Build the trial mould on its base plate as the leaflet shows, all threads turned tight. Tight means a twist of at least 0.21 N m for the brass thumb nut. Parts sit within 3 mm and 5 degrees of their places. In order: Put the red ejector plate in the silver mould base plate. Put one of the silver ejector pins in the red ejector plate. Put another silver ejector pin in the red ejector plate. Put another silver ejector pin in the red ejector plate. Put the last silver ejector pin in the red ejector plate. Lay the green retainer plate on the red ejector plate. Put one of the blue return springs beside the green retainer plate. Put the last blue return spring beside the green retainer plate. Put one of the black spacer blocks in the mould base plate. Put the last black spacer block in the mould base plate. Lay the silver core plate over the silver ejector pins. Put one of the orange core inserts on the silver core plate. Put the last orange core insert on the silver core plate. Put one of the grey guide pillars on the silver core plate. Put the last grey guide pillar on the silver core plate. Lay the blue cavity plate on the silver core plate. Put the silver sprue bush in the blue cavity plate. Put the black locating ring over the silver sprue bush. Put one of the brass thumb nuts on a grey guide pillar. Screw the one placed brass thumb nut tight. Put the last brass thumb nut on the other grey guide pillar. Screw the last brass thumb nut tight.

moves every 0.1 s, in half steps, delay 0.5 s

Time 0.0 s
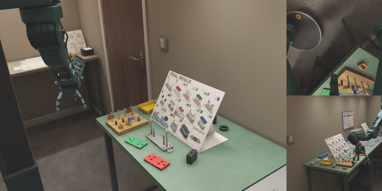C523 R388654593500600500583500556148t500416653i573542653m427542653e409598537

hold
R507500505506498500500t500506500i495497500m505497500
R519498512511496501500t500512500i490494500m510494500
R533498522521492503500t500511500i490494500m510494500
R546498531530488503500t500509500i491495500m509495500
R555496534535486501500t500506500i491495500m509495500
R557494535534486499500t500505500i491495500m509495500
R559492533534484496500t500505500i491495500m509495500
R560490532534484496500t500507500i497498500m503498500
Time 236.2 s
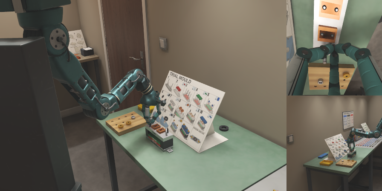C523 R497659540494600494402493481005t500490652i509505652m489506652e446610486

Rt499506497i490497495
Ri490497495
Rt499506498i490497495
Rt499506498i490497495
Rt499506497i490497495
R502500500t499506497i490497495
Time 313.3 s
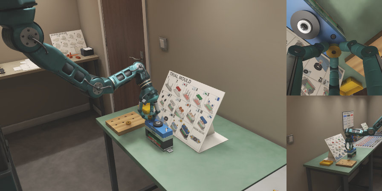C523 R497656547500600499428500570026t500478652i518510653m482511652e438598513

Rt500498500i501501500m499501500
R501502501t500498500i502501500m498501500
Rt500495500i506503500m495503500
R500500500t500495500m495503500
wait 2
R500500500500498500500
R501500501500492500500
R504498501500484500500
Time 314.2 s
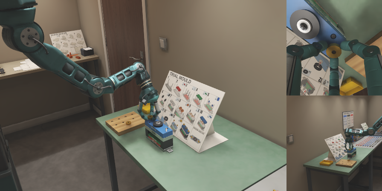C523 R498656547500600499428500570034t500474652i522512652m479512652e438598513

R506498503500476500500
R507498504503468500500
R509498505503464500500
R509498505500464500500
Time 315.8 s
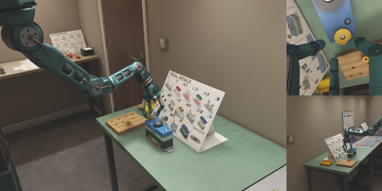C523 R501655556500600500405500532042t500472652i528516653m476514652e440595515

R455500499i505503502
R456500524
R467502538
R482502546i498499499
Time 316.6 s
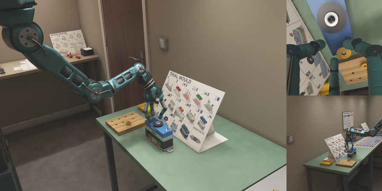C523 R500655548500600500405500532042t500472652i528516654m476514652e436602509

R547500462
R532502442
R501504446
R472500468i503502501
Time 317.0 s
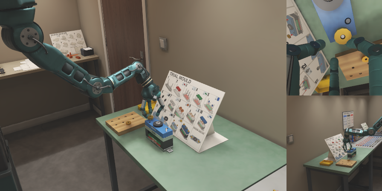C523 R501656556500600500405500532042t500472652i528516653m476514652e440595515

R457500499i504502501
R456500524
R466500539
R481500547
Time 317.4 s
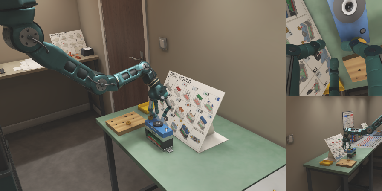C523 R508656547499600500405499533037t500472652i521512651m476514652e442598510

R506500544i495497499
R527500533i494496499
R541500511i493496498
R551498490
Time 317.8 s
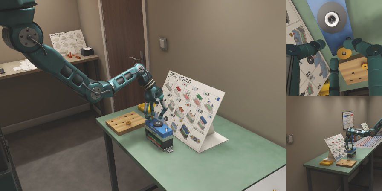C523 R500656549500600500405500532043t500472652i529517653m476514652e436602509

R547498462i493496498
R532502442
R502504445i502501501
R473500467i503502501
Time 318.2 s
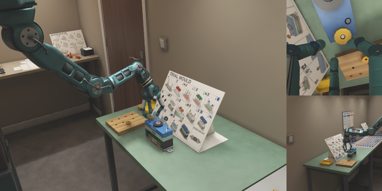C523 R501656556499600500405500532043t500472652i528516654m476514652e440596515

R456500500i504502501
R456500521
R474500519i502501501
hold
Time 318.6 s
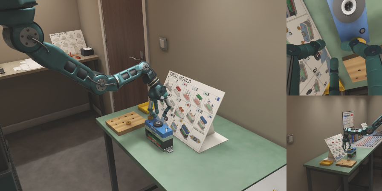C523 R509656547499600500406499533036t500472652i520512651m476514652e442598510

Ri497498499
R502500504i496498499
R499500507i495497498
R495500523i494497498
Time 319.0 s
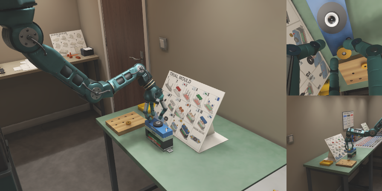C523 R501656547500600500405500532042t500472652i527516653m476514652e436602508

R494500538i494496498
R507500542i493496498
R525500534i492495498
R543500515i491495498
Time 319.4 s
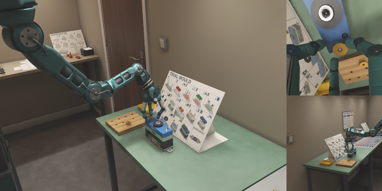C523 R500656548500600500405500532042t500472652i528516653m476514652e436602509

R552498491i492495498
R547498462
R529502445
R500502450i502501500
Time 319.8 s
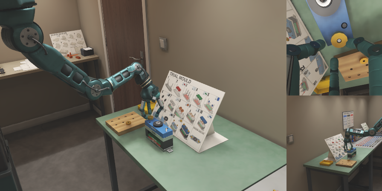C523 R500656555499600500405500532042t500472652i528516653m476514652e438597514

R472498468i504503501
R456498497i505503501
R456500524
R466502539i503502501
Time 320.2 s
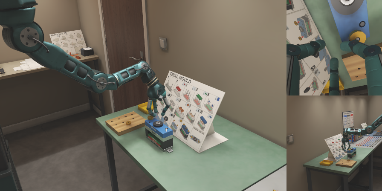C523 R508656551499600500405500533035t500472652i518511651m476514652e443596512

R481502547
R506500544i495497499
R527500536
R542500514i493496499
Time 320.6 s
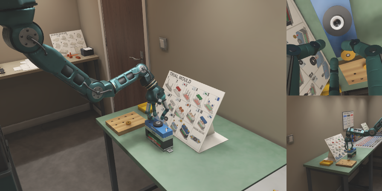C523 R503656546500600500405500532039t500472652i524514652m476514652e437602508

R551498490i492496498
R545498460
R531502441
R501504446
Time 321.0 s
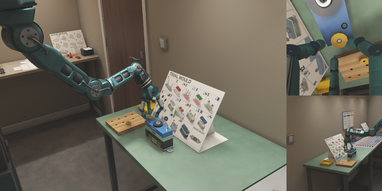C523 R500656555500600500405500532043t500472652i529517654m476514652e438597514

R473500467i503502501
R457500499i503502501
R456500524i503502501
R467500538
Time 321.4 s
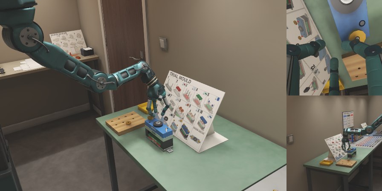C523 R508656552500600500406500533036t500472652i520511651m476514652e443596512

R481500547
R505500545
R527500536i494496498
R543500513i493496498
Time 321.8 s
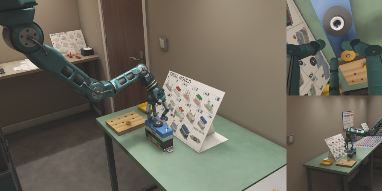C523 R503656546500600500405500533039t500472652i524514652m476514652e437602508

R551498490
R545498460i494497498
R531502441
R501504446i502501501
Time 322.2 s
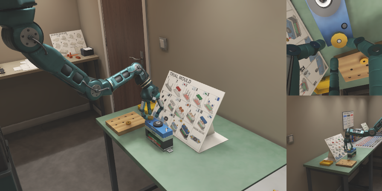C523 R500656555500600500405500532043t500472652i529517654m476514652e438597514

R473500467i503502501
R457500499i504502501
R456500524i503502501
R466500539i502501501
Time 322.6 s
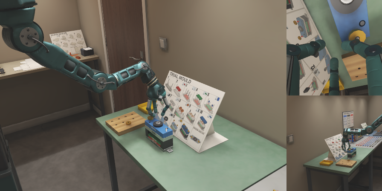C523 R508656552500600500405500533036t500472652i520511651m476514652e443596512

R473500543
R481500512i495497499
R489500474i495497499
R504502457i498499499
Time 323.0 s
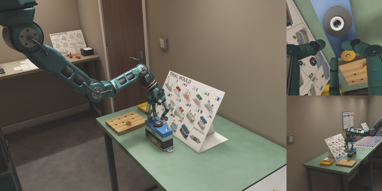C523 R503656546500600500405500533040t500472652i525514652m476514652e437602508

R523500464
R539498482i501500500
R544500503
R512502519
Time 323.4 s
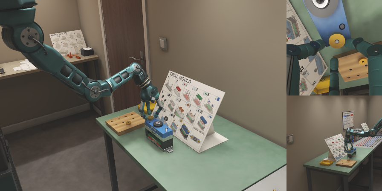C523 R497656551500600500405500532040t500472652i525514653m476514652e434604508

R478500526
R474498519
R486498512i496498499
Ri495497499
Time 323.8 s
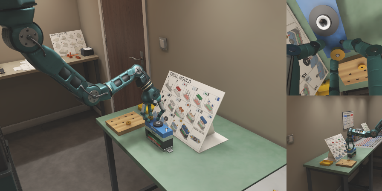C523 R504656545500600500405500532040t500472652i524514652m475514652e438602507

Ri494497498
Ri494496498
R500500506i493496498
R494498521i492495498
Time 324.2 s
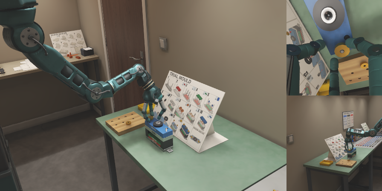C523 R500656548500600500405500532043t500472652i528516653m476514652e436602509

R491498539
R506498544i491495497
R525500537i490494497
R543500515i489494497
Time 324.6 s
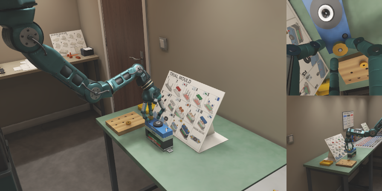C523 R500657548499600500405500532043t500472652i528516653m476514652e436602509

R551500490i491495497
R542500460
R525500447i501500500
R497500453i505503502
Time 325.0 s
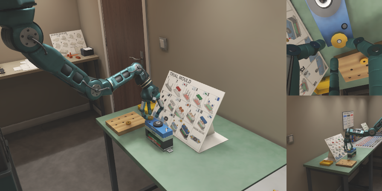C523 R500657555499600500405500532043t500472652i528516653m476514652e439597514

R471500470i506504502
R456500497i506503502
R457500520
R472502521
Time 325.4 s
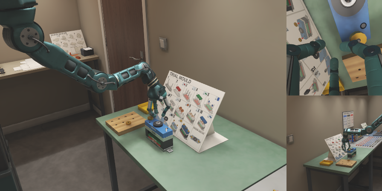C523 R509657551499600500405499533034t500472652i517510650m476514652e443596512

R491500513
Ri496498499
hold
Ri495497498
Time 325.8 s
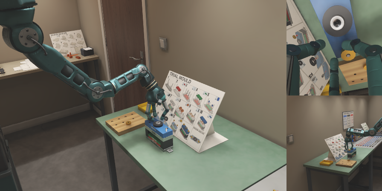C523 R502657547500600500405500532042t500472652i527515653m476514652e437602508

Ri494497498
Ri493496498
R500500503
R496500499i495497498
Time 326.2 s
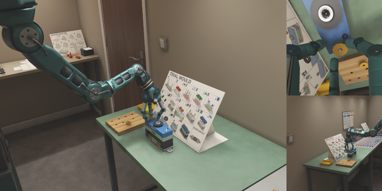C523 R500657548500600500405500532043t500472652i528516653m476514652e436602508

R491498495t500503499i494497498m504498499
R488498492t500509497i488493495m512493495
R490500493500474500500t500516494i481489491m519489491
R496500496500432500500t500515494i482489491m518489490
R500500497501406501500t500494503i505503503m493504503
